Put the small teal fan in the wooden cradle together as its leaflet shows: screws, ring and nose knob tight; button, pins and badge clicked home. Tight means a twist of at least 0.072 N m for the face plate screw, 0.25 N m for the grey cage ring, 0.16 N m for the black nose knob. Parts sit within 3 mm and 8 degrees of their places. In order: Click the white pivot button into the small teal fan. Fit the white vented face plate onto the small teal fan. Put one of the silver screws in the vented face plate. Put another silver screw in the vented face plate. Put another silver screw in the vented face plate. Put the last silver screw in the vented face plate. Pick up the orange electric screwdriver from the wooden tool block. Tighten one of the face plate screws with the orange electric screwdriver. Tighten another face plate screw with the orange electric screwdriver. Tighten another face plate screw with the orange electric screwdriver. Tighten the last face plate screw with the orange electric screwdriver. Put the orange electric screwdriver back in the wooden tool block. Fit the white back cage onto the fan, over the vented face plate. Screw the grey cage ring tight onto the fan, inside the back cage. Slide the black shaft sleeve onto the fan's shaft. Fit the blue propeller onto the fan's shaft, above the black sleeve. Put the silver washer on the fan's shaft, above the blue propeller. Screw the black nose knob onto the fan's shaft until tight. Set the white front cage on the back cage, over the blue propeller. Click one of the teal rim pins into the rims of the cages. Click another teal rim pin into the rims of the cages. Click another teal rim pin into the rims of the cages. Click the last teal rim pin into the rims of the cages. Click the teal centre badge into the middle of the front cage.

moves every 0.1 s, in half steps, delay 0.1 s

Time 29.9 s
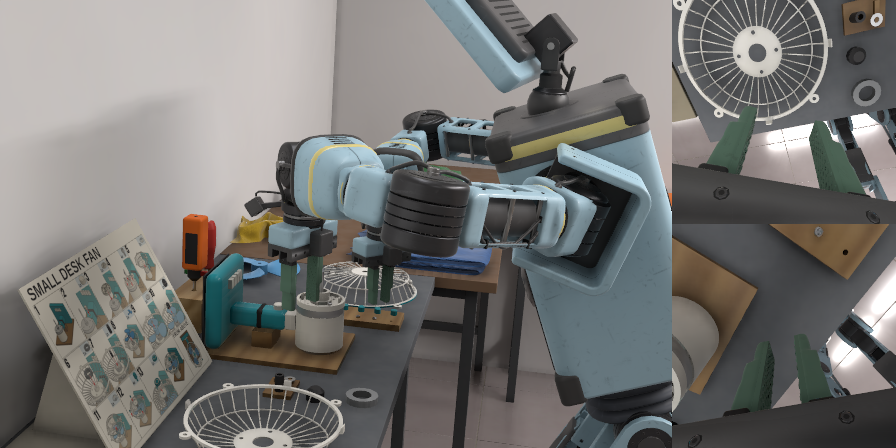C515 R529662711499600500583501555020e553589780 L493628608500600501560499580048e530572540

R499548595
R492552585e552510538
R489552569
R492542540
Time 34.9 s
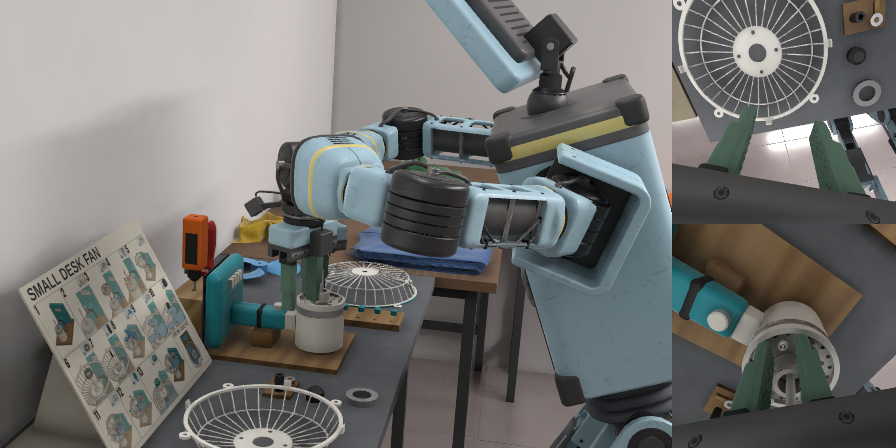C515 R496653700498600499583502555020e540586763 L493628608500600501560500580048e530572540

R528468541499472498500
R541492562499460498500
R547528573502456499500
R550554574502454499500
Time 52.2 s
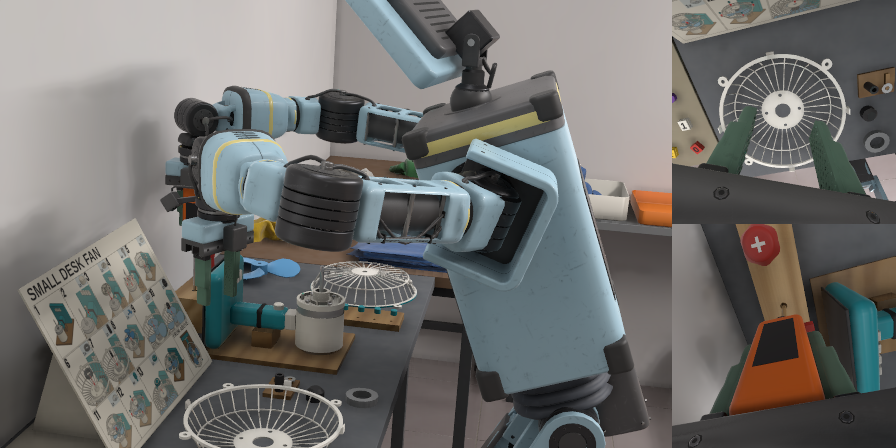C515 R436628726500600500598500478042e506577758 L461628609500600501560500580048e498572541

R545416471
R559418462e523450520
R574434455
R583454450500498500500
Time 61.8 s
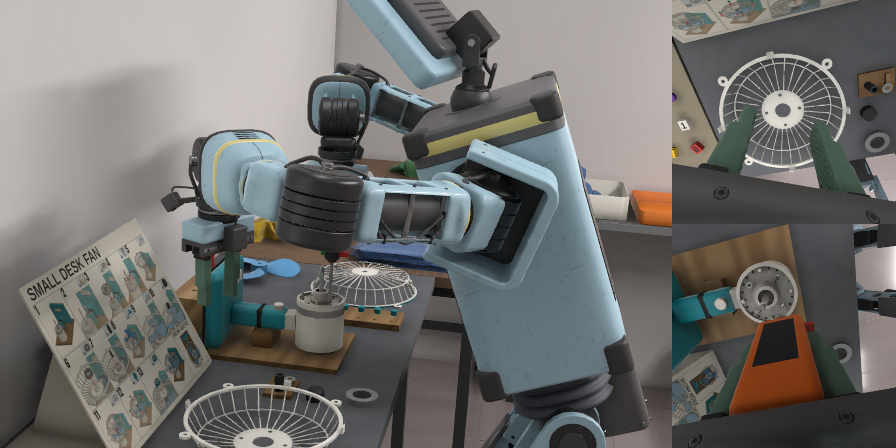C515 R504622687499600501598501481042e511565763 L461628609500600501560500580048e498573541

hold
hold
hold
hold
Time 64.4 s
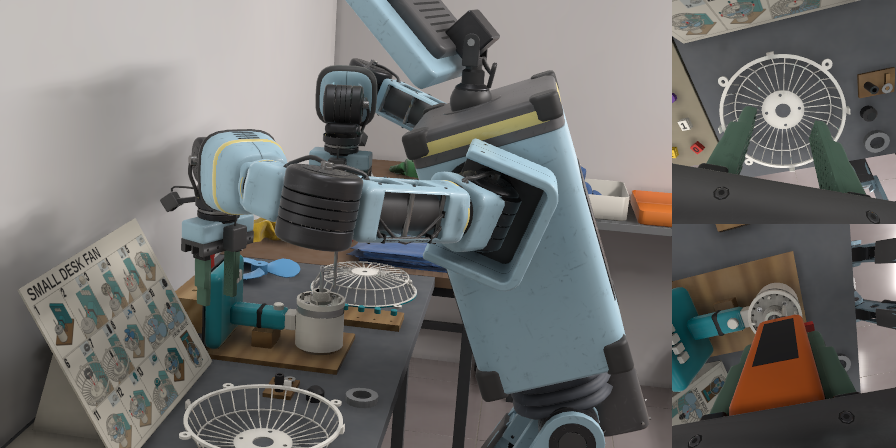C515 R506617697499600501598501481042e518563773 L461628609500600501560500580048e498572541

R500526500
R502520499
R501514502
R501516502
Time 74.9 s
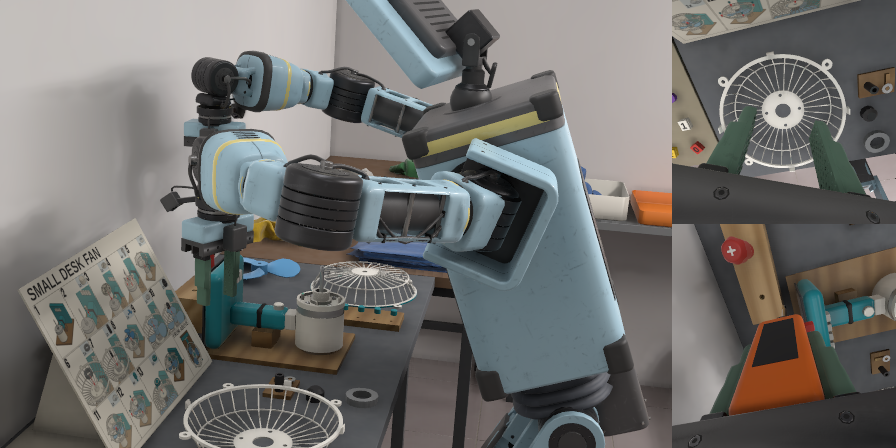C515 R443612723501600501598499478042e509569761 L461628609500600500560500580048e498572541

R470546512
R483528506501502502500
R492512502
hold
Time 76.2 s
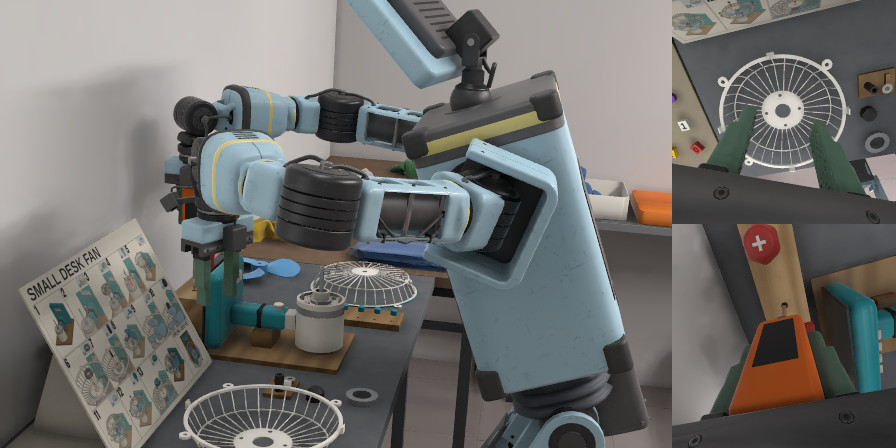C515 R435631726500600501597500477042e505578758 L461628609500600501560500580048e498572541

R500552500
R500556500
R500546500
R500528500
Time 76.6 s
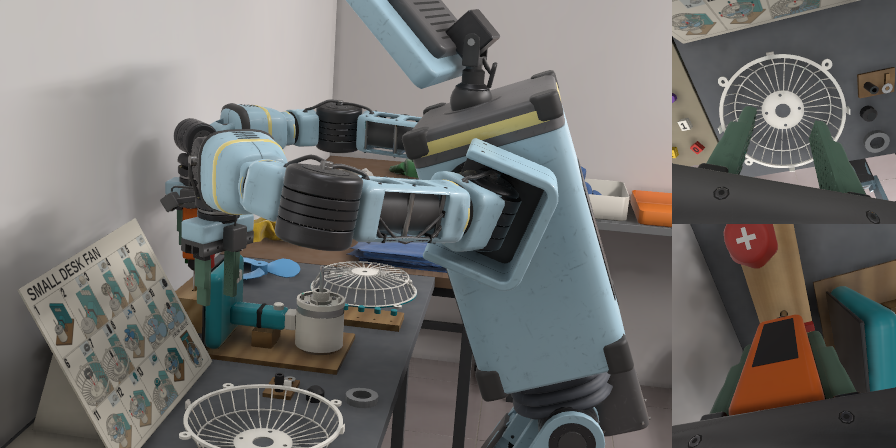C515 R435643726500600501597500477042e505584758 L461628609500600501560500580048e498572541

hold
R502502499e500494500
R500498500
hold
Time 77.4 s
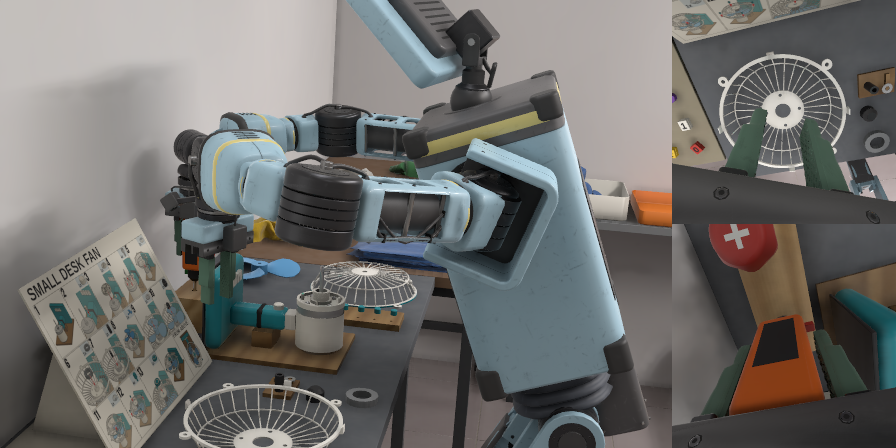C515 R435647726500600501597501477059e505585758 L461628609500600501560500580024e498572541

R500496500 L503502503
R500472500 L511516515493500504500
R500444500 L523530530487500511500
R500430500 L534544546482500514500
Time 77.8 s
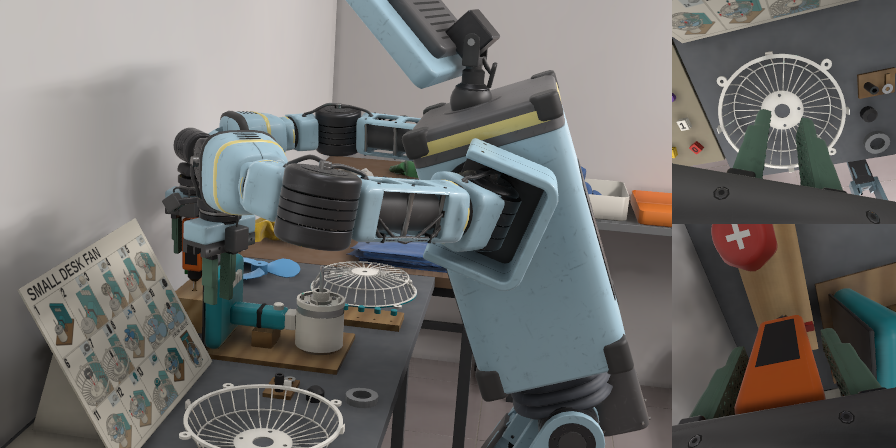C515 R435644725500600501597500477064e505584758 L462629610499600499560502580024e497572542

R500428500 L543554555478500516500
R500430500 L545560561475500519500
R503432503 L545558561475500519500e435502605
R519448527500510500500 L545558561476500518500e440504619
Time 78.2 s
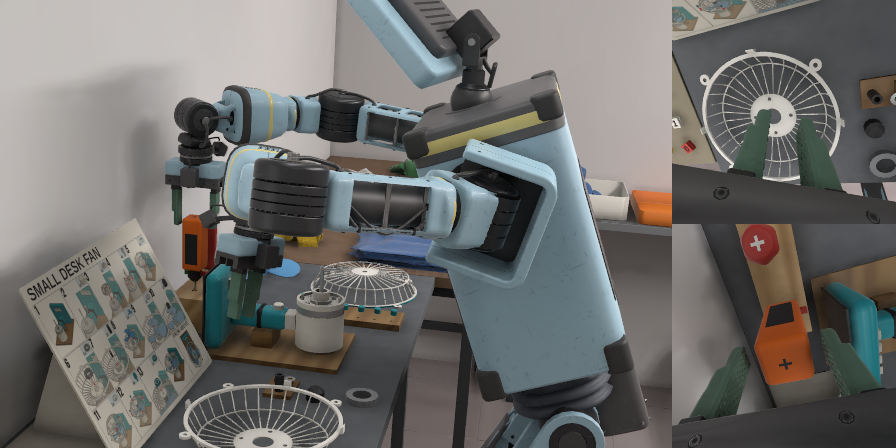C515 R435629725500600501597501477064e506577758 L470640621487598482559522578024e487573555

R540466557500520500500 L545556561476500518500e446518631
R555484577500526500500 L543550555478500516500e459530627
R561500583499530498500 L536542547481500513500e474530614
R563506583497530499500 L526530534487500511500
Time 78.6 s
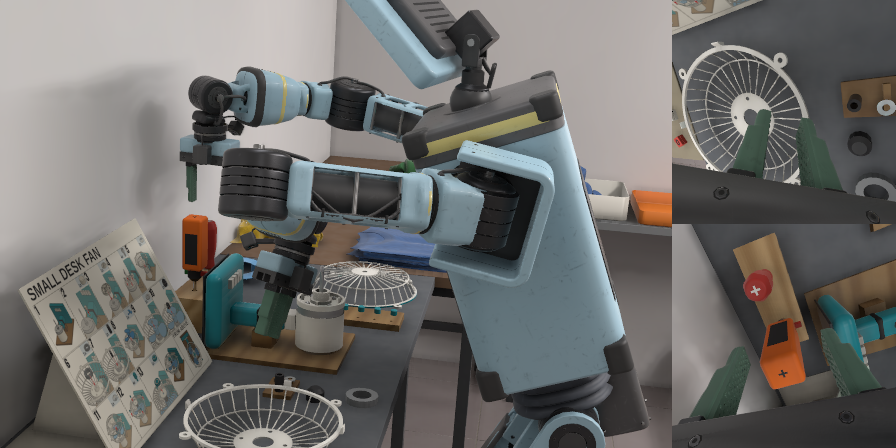C515 R443621736499600501594501465064e512573769 L480653634474590465554543572024e475576583

R562510581500530500500 L516518518492500507500
R561510583500530500500 L507508508
R561510583500530500500e570502561
R561510583499530498500
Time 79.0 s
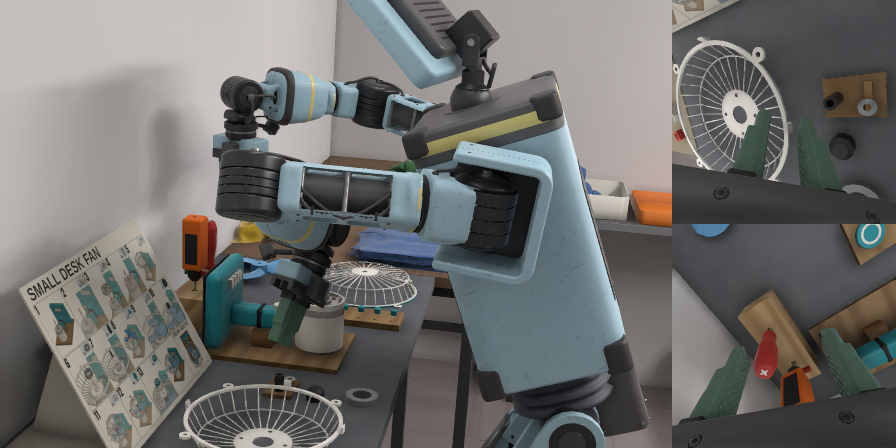C515 R456623754499600501583501445064e527574785 L484657639469586459552551569024e473580595

R561508583499530498500
R561510583500530500500
R561510583500532500500
R561510583500530500500
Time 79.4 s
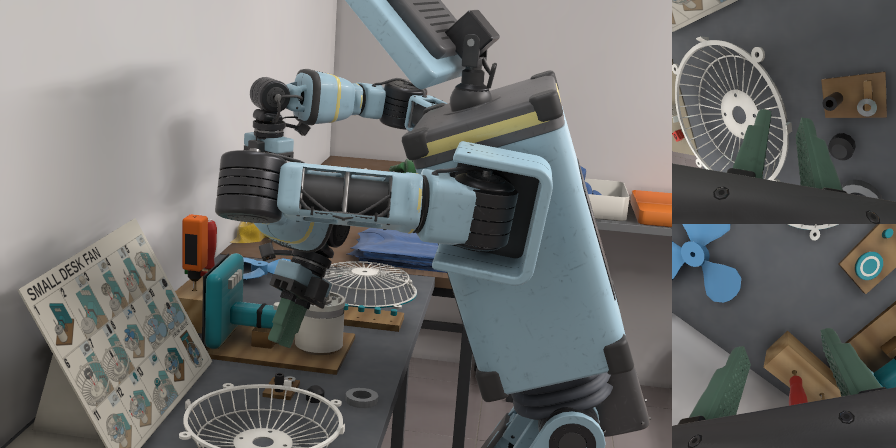C515 R470625772499600500569501427064e543576797 L484657639469586459552551569024e473580595

R561510583500530500500
R556510576500528500500
R546508565499524498500
R531504544499516498500
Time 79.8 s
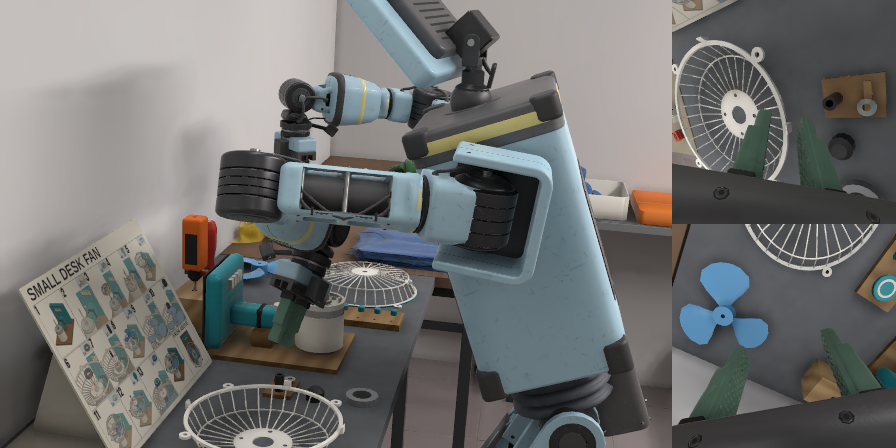C515 R483627790499600500550501414064e559579803 L484657639469586459552551569024e473580595

R519502527500510500500
R508502512
R503500503
R500500500
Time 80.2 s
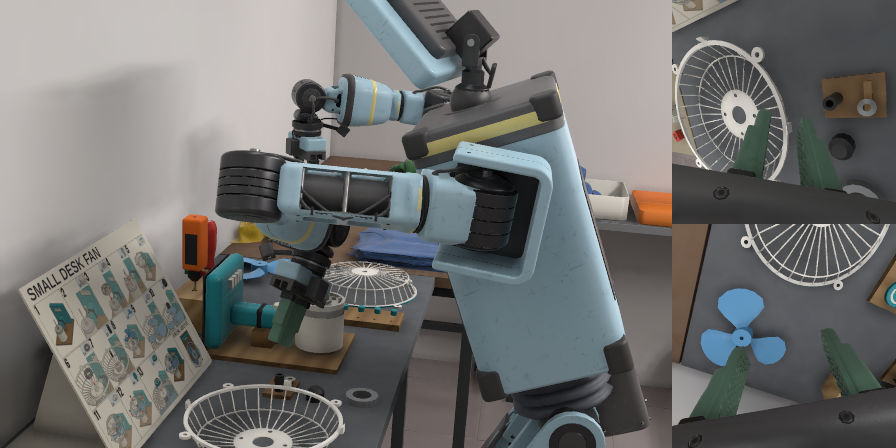C515 R488628797499600500543500410064e565581805 L484657639469586459552551569024e473580595

hold
B499500500
B490502500
B475504500
B462507500
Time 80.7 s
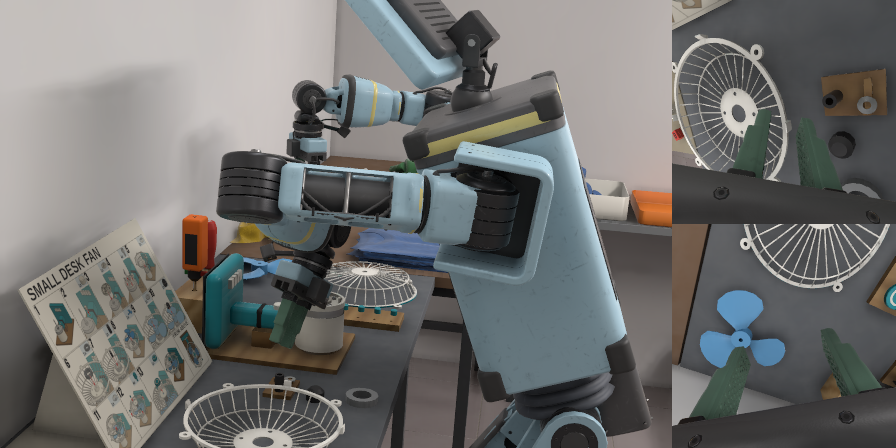C515 R489628796500600500543500410064e566581804 L486658638470586459552551569024e475580595

B455508500
B458508500
B470505500
B488502500
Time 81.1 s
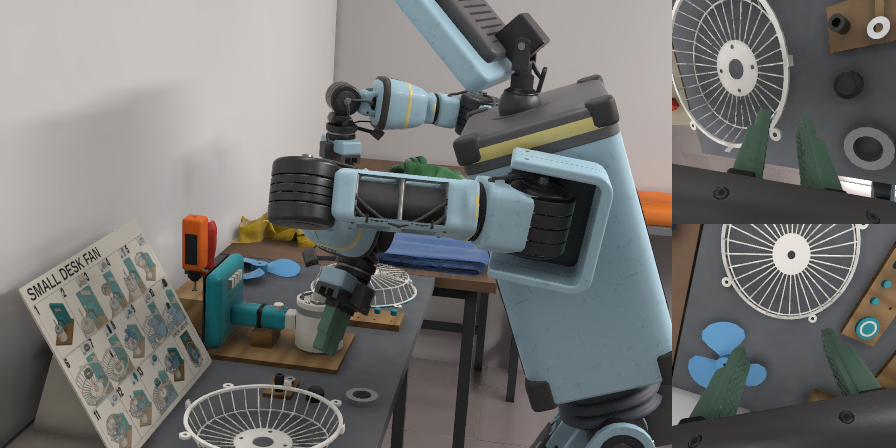C515 R509627789499600500543501410064e583581798 L505657631469586459552551569024e491580588

hold
hold
hold
hold
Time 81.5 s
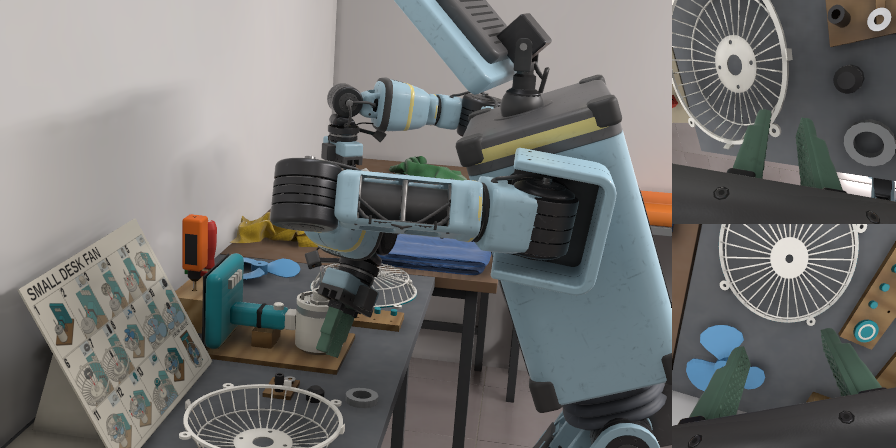C515 R508628789500600500543500410064e585581796 L504657631470586459552551569024e494580587

hold
hold
hold
hold
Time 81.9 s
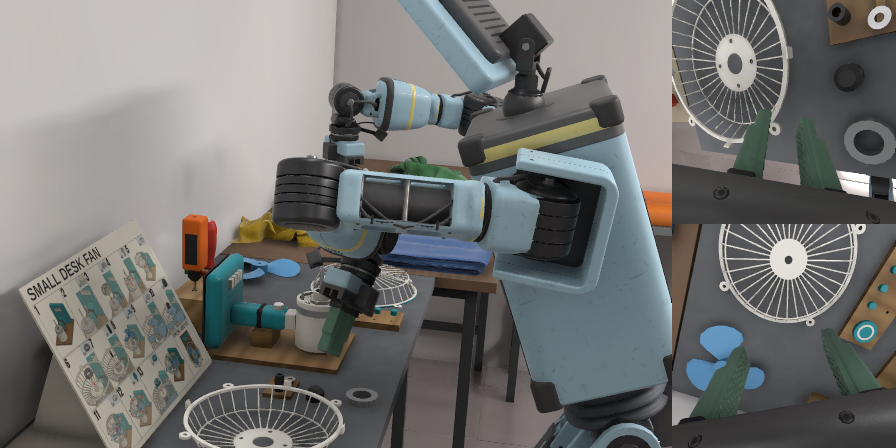C515 R509628789499600500543500410064e585581796 L505657631469586459552551569024e494580587

hold
L492518490
L482538478
L478554471
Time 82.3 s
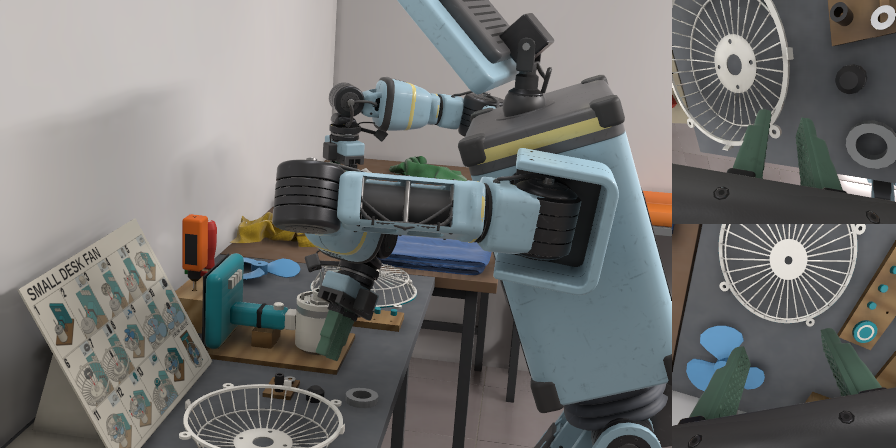C515 R509628789499600500543500410064e585580796 L504660629469586459552551569024e494581586

L479558473
L482554476
L484546478
L485544480
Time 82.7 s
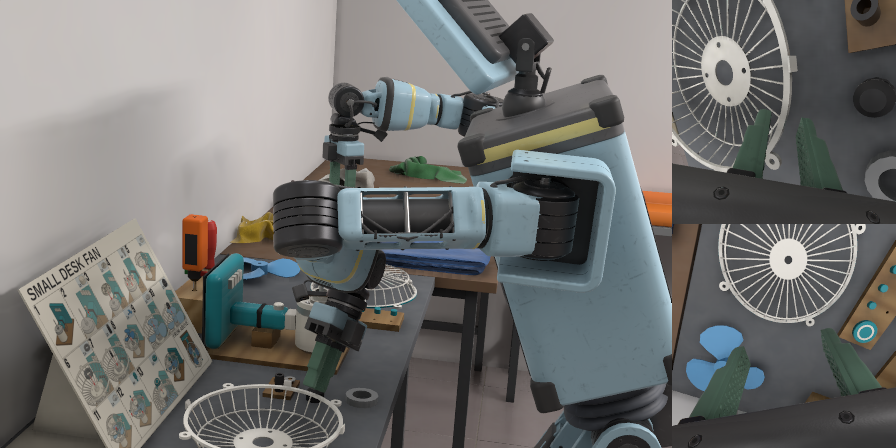C515 R509628789499600500543500410064e585581796 L499672624470586459552551569024e494587582

L486542482e501516491
L491526486
hold
hold
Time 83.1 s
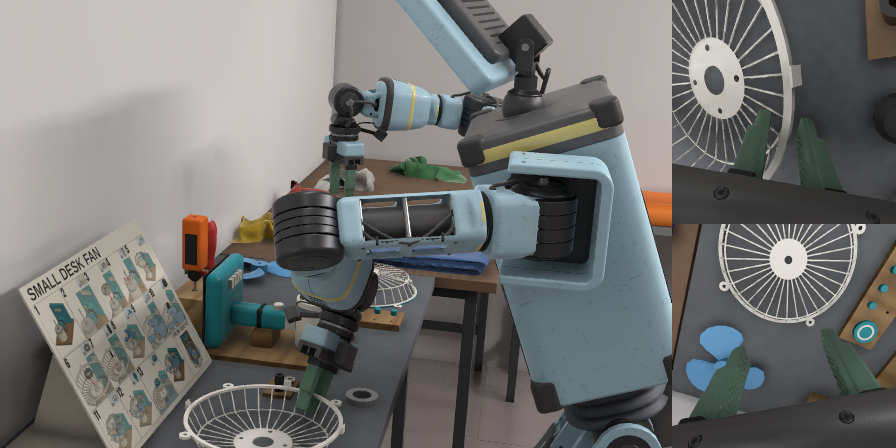C515 R509628789499600500543500410064e585581796 L497679620470586459552551569024e495591580

hold
L501500502500500500476
hold
L500500500
hold
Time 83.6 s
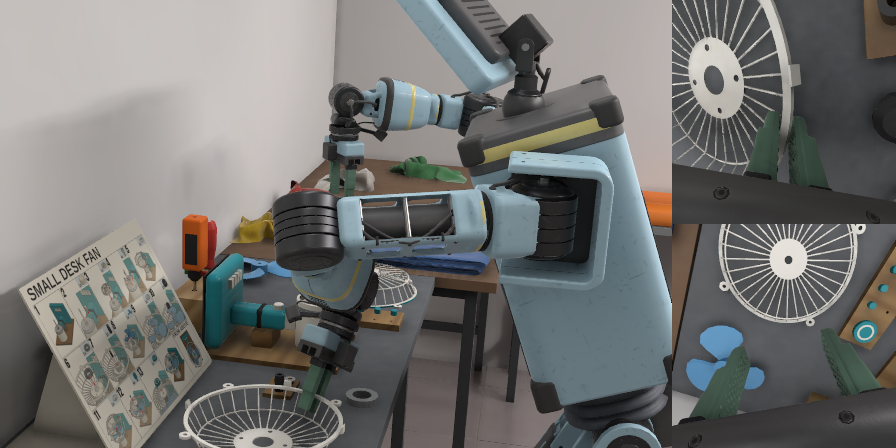C515 R509628789499600500543500410064e585581796 L497678621469586459552551569006e495591580

hold
hold
L500496500
L500484500
L498472501
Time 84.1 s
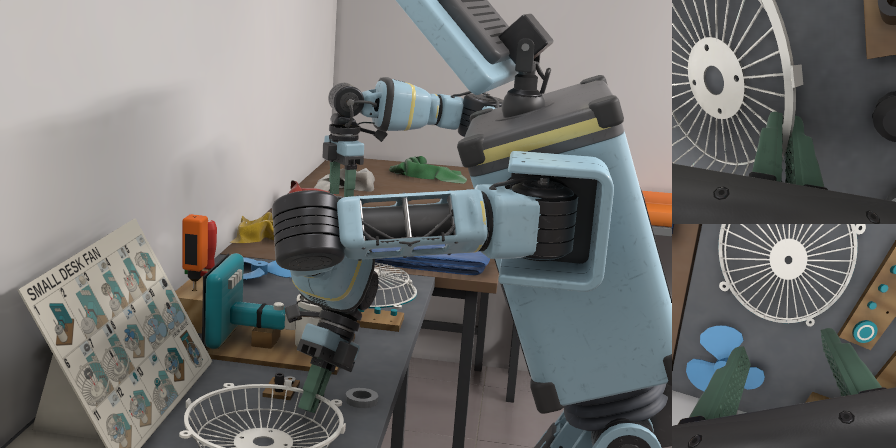C515 R509628789499600500543500410064e585581796 L497678621470586460552550569005e495591579

L498466501
L500466500
L500478500
L500492500
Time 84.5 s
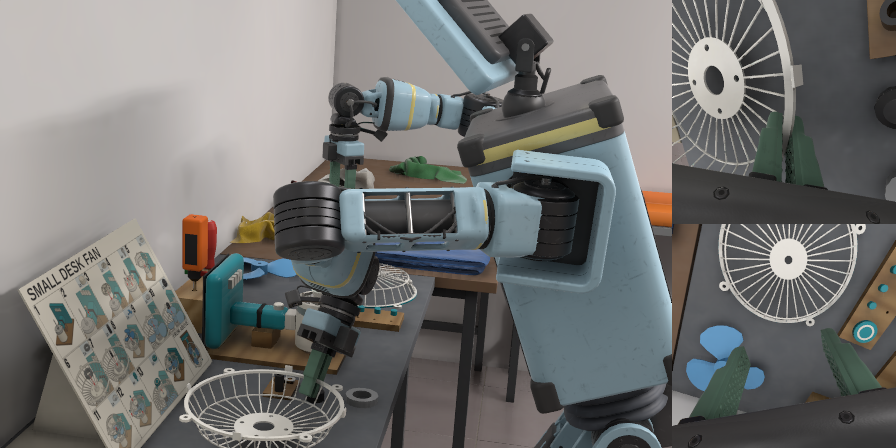C515 R509628789499600500543500410064e585581796 L497671621470586460552550569005e495587578

hold
hold
L504486513498510501500
L511472526498520501500
L516458541498530501500
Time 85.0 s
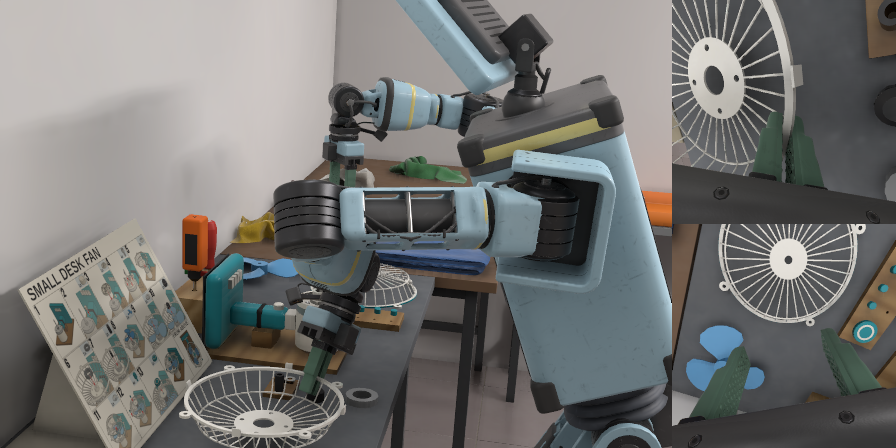C515 R509628789499600500543500410064e585581796 L497670622469586460554550567005e495586578

L518452549498536501500e497462535
L521448552498540501500e499460536
L522448554500540500500e500460534
L522450554500538500500e500460534
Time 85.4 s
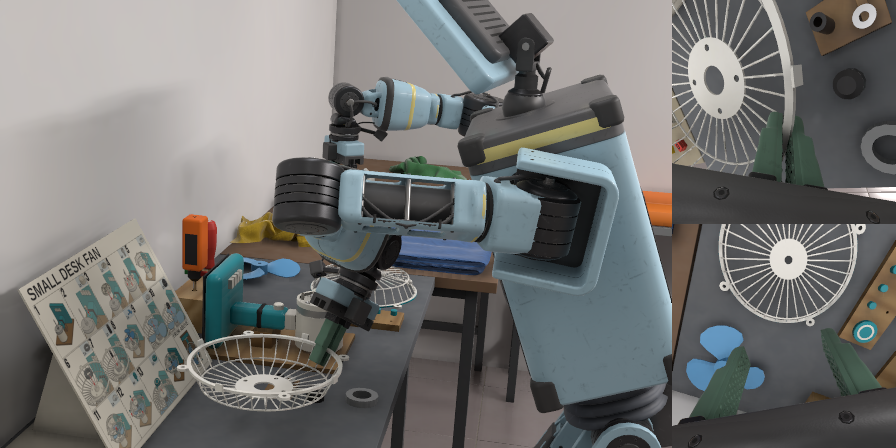C515 R509628789499600500543500410064e585580796 L501660631459586469569551551005e494579585

L521450552500538500500e504462530
L522446554501540502500e504460526
L522446554501540502500e509458529
L524450553498538501500
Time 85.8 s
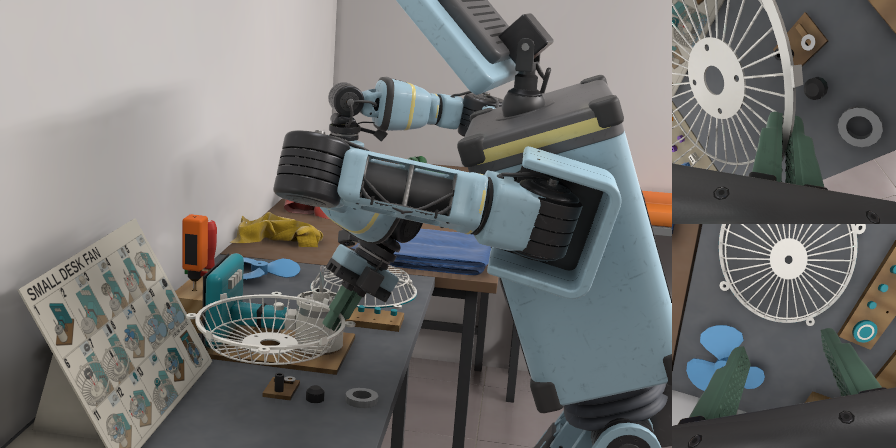C515 R509627789499600500543500410064e585581796 L506649643452586484582550528005e495570591

L522448554498538501500
L524452553500540500500
L522448554501540502500
L524456555501540502500
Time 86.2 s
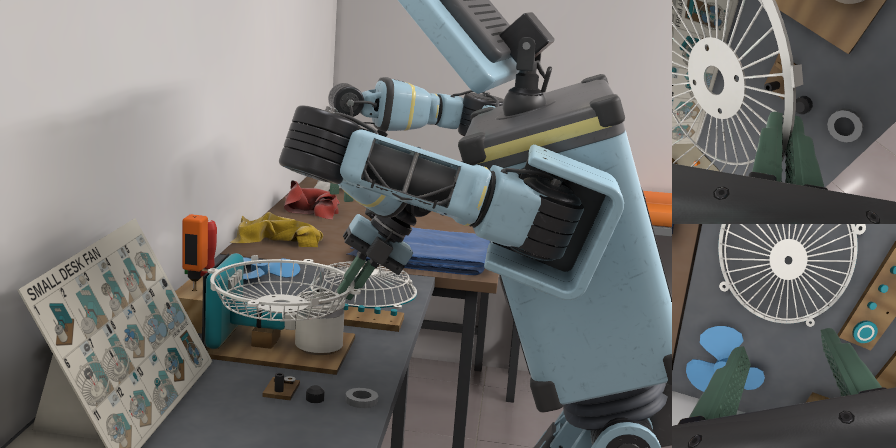C515 R509628789500600500543500410064e585580796 L511638655450587498587550502005e497563596

L527464558500542500500
L529476562500546500500
L529486562501546502500e503492522
L527498556503542501500e503500522
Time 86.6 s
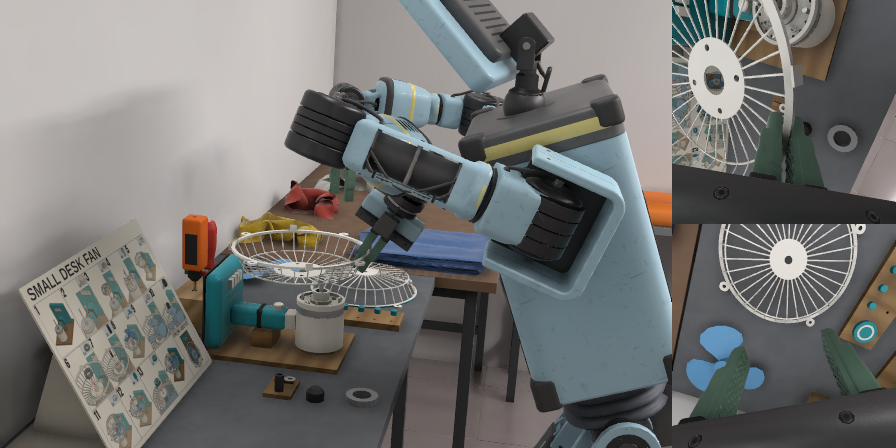C515 R509628789499600500543500410064e585580796 L517630667452587514583550474005e499558601

L524504549500536500500e501506521
L518504534500524500500e502504518
L511506520503514501500e501502510
L505504509503506501500
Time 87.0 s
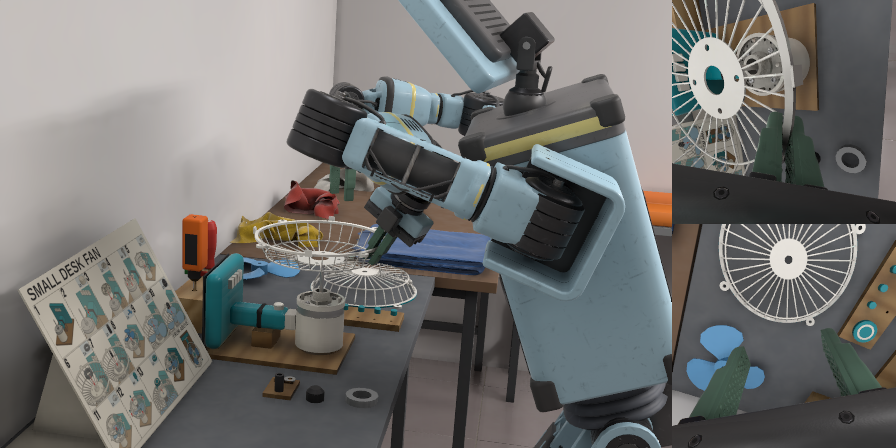C515 R509628789499600500543500410064e585580796 L522631678458587526573549453005e500559605

hold
L500498500
hold
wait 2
L498526501503500501500
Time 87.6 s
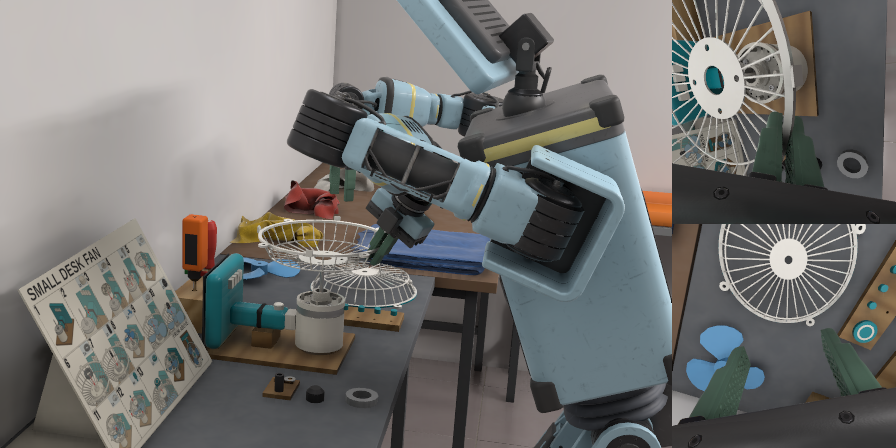C515 R509628789499600500543500410064e585580796 L523631679459587528572550451005e500559606

L498554501
L500566500
L500562500501502502500
L502546499
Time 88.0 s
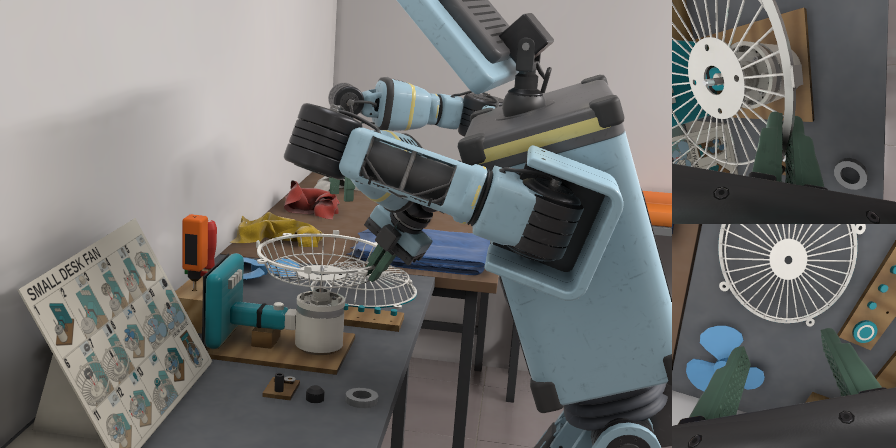C515 R509628789499600500543500410064e585580796 L523641679459587528572550452005e498566608

L502528499
L500518500
L500516500
L500516500
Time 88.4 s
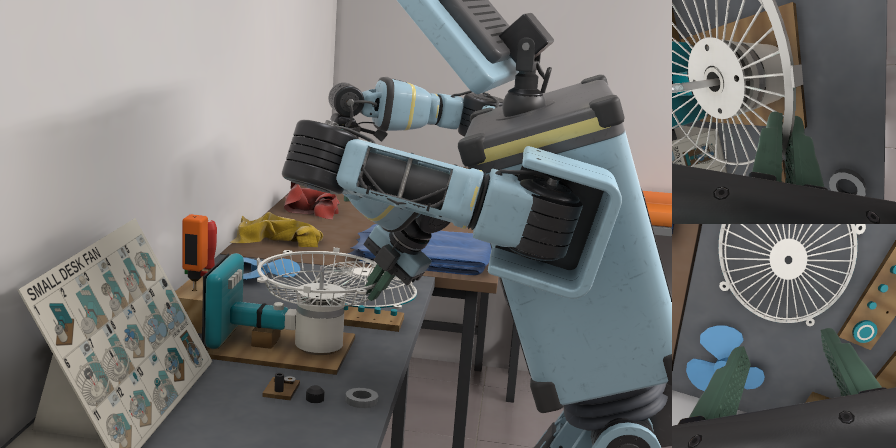C515 R509628789499600500543500410064e585580796 L523648679459586529571550451005e497571610

L500514500
hold
hold
L500500500
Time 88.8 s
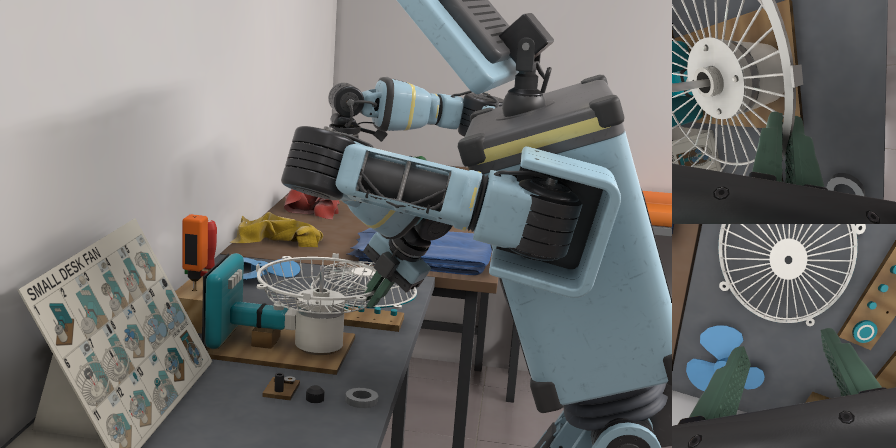C515 R509628789499600500543500410064e585580796 L523651679459586529571550451005e497573611

hold
L500500500500500500540
L500500500500500500540
L500500500500500500540
L500500500500500500540
L500500500500500500533
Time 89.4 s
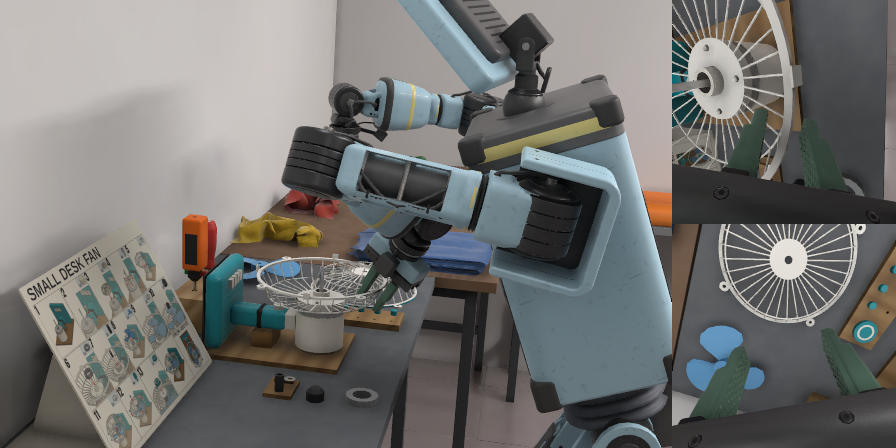C515 R509628789499600500543500410064e585580796 L523651679459586529571550451037e497573611

hold
hold
hold
L502498499
L509482495e502480499
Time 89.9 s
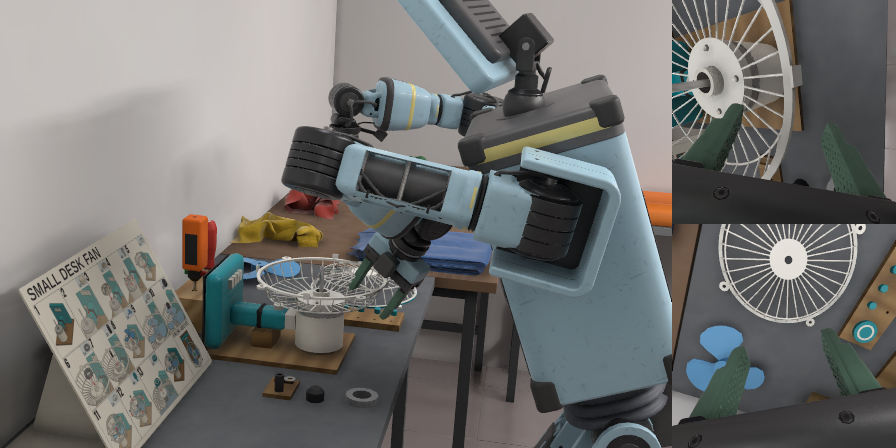C515 R509628789499600500543500410064e585580796 L523651679459586529571550451070e497573611

L517464488
L523456486
L520458483499494498500
L505468471496468493500
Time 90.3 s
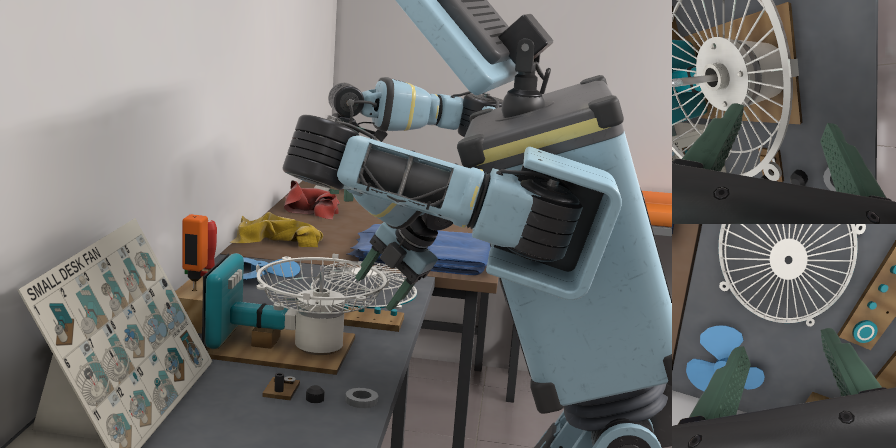C515 R509628789499600500543500410064e585581796 L526645677459586529571551451070e498568610

L493478458494438487500
L488494449494418481500e499506496
L488508445497410478500e492514482
L490516442501406477500e491524471
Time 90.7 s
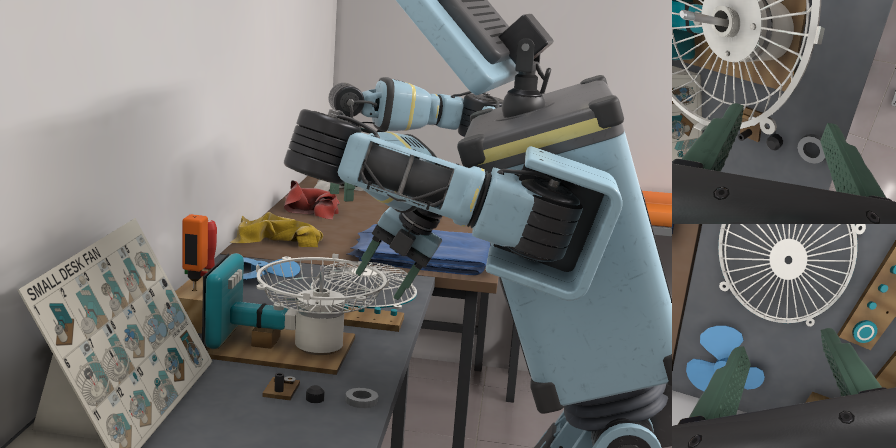C515 R509628789499600500543500410064e585581796 L526640668459591509589542482070e498567609

L493524446503408478500
L492532450506412481500
L493544454509414482500
L495548458513414483500
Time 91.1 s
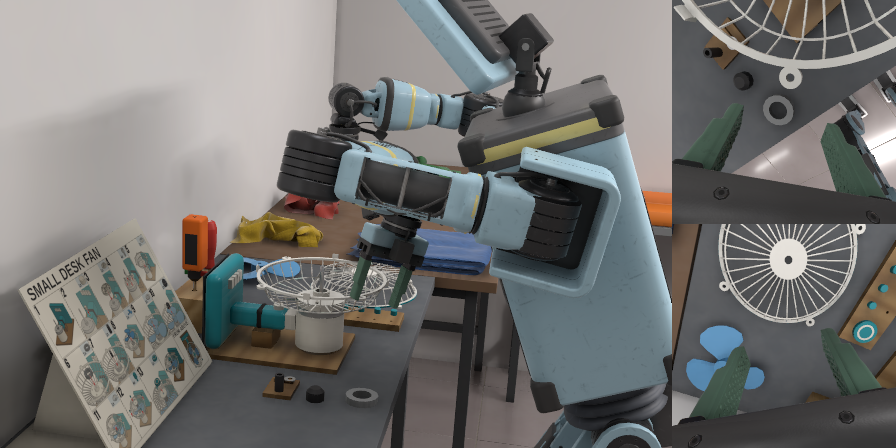C515 R509628789499600500543500410064e585581796 L524645657476596488585526546070e495574601

L495550459515416487500e494546424
L493554460515418489500e500544422
L492556463518422492500e507548418
L491552467517430494500e511546425
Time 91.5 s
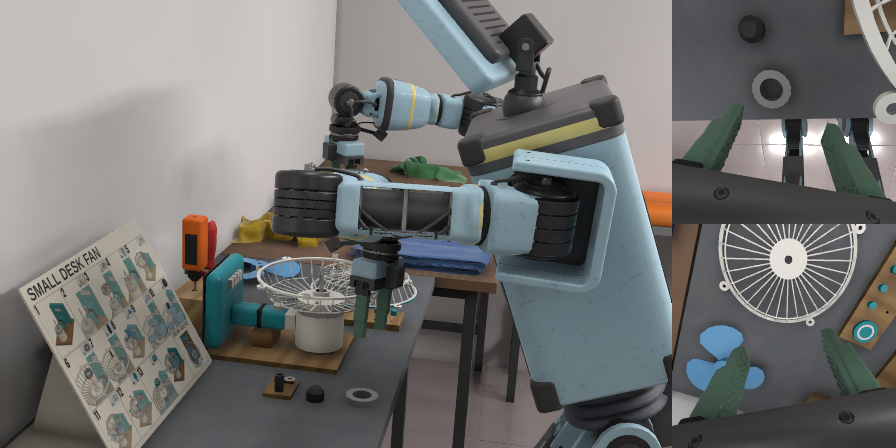C515 R509628789499600500543500410064e585581796 L522656648495599489542512590070e494584585

L491546473514440498500
L494534483510458499500
L497520490506476500500
L498508494503490501500
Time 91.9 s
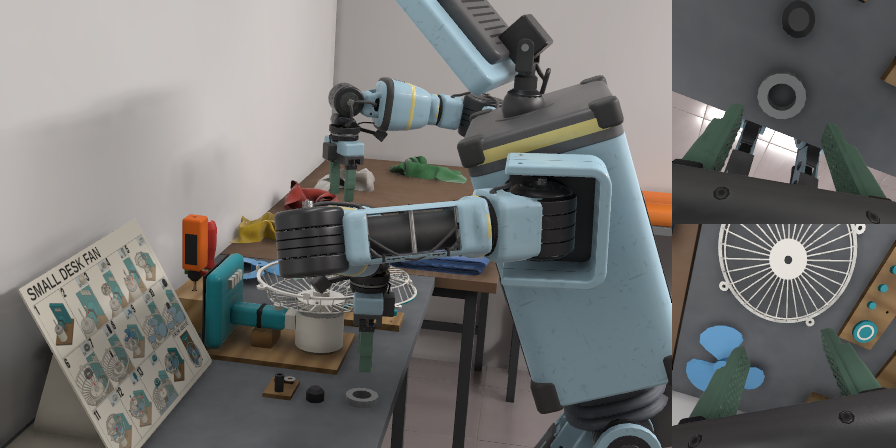C515 R509628789499600500543500410064e585581796 L521666642501600499499501600070e496593571

L499502498
L500500500500500500500
hold
L500502500
L500518500
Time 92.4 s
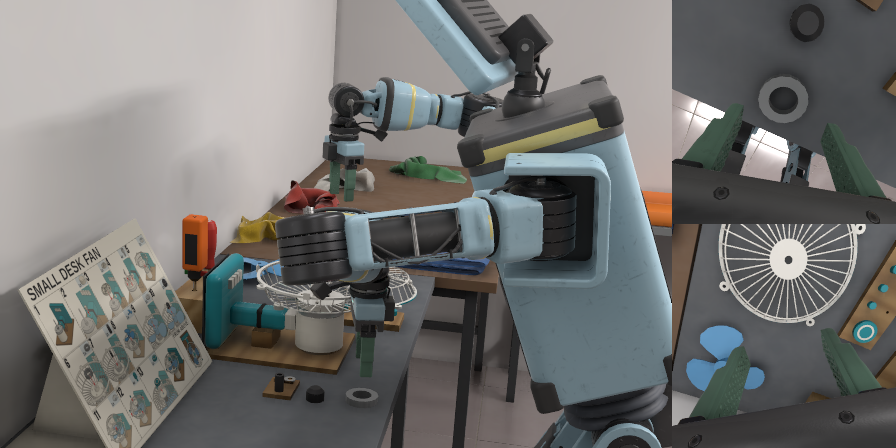C515 R509628789499600500543500410064e585581796 L521667642501600500494500600070e497594570

L500534500
L500546500
L500550500
L500546500
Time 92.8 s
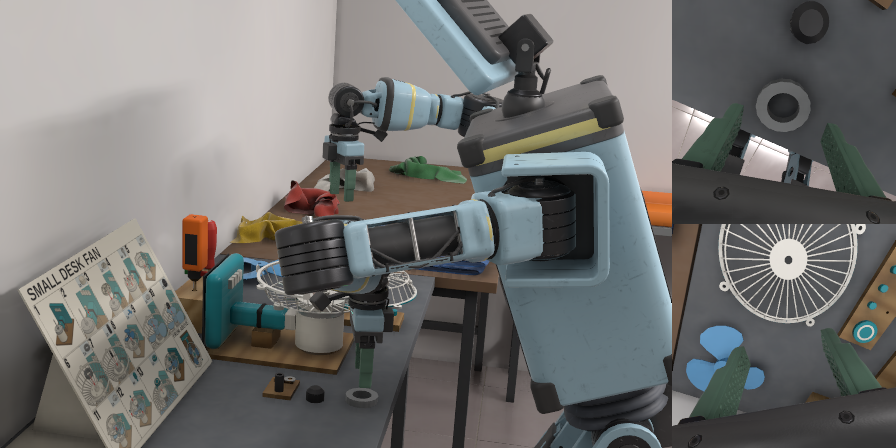C515 R509628789499600500543500410064e585581796 L520673642501600500494500600070e497598570

L500536500e502516506
L500520500
hold
hold
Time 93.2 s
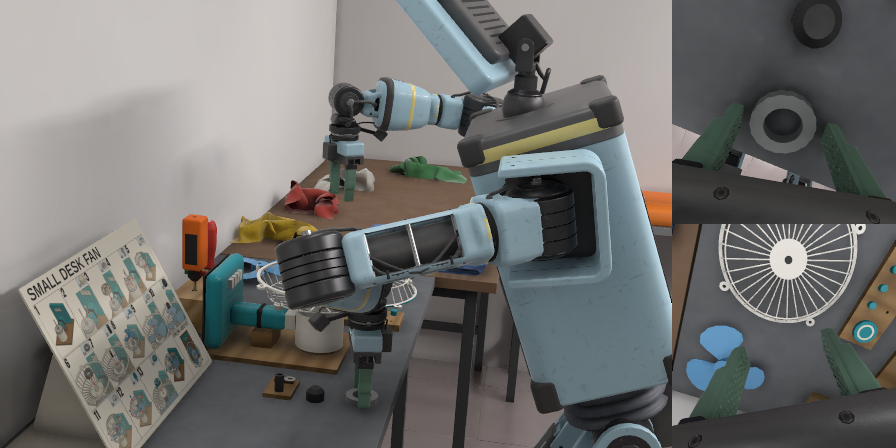C515 R509628789499600500543500410064e585581796 L520681642501600500494500600070e498603571

L500500500
L500500500500500500474
hold
hold
hold
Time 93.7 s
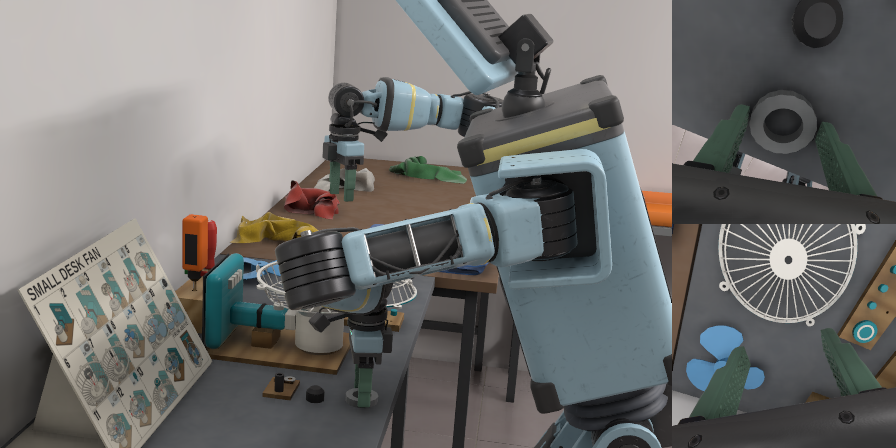C515 R509628789499600500543500410064e585581796 L521681642501600500494500600054e498603571

L500498500
L500486500
L499470503
L496442508500496500500
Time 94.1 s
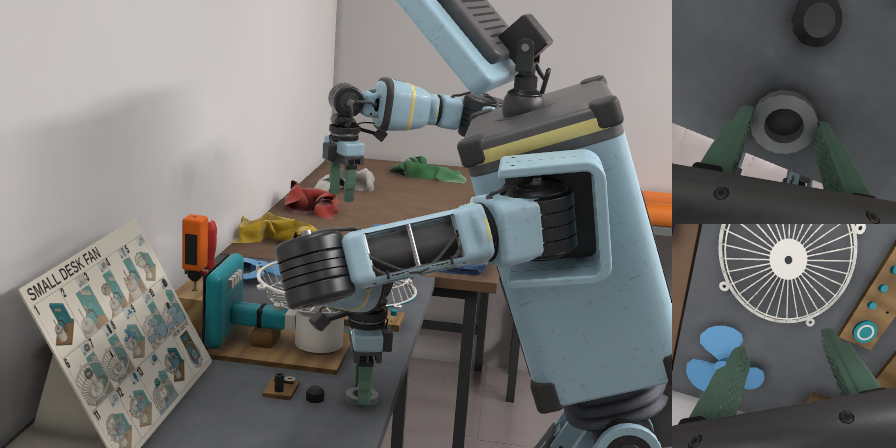C515 R509628789499600500543500410064e585581796 L521680642501600501494500600053e498602571

L492418515500494500500
L492404526500492500500e490440516
L488398535500492500500e490436527
L486396540500490500500e491438530
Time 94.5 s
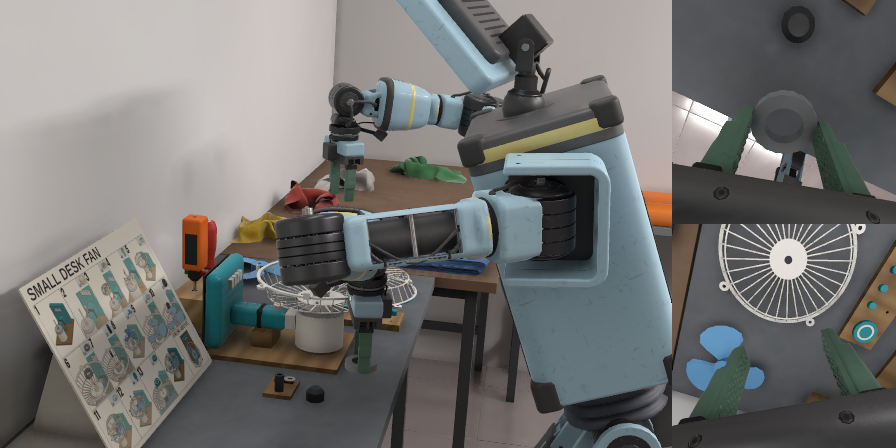C515 R509628789499600500543500410064e585581796 L519664645500600501490499600053e496593572

L485400543499488498500e493444536
L477412558500482500500
L472428574500478500500
L466446589500476500500
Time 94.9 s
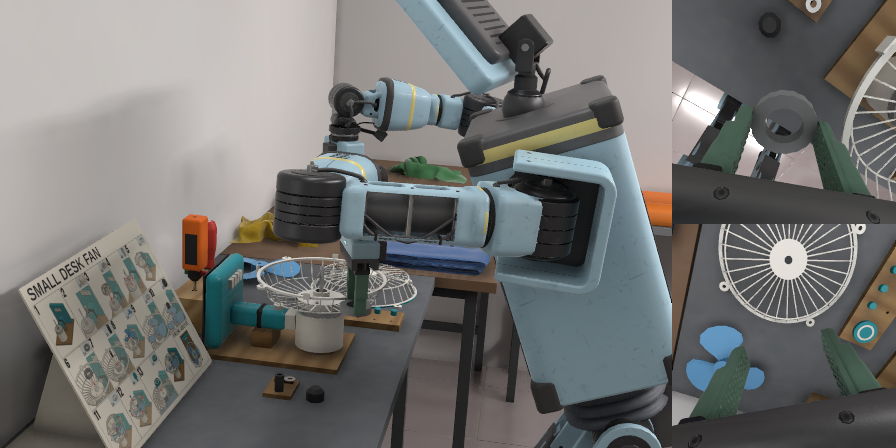C515 R509628789500600500543500410064e585581796 L516642655500600501481500598053e494581580

L462460597500474500500
L463466600500472500500
L463468598501470502500e513478591
L466474589501474502500
